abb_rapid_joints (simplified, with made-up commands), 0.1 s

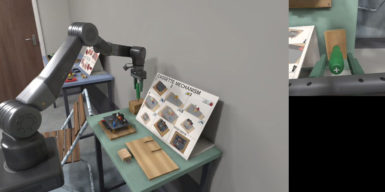R joints -29 58 44 0 78 22, 687 274 160, 0 0 -100, -12 99 0, 48. Torso joints 483. Camera 165 -759 607, 44 80 -40, 88 -47 2
MoveAbsJ [-29.0,58.3,44.2,0.0,77.7,22.0], v10, fine, tool0;
g_MoveTo 47.8;
Set_torso [482.6];

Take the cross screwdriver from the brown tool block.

MoveAbsJ [-29.1,58.4,44.5,0.0,77.2,22.1], v40, fine, tool0;
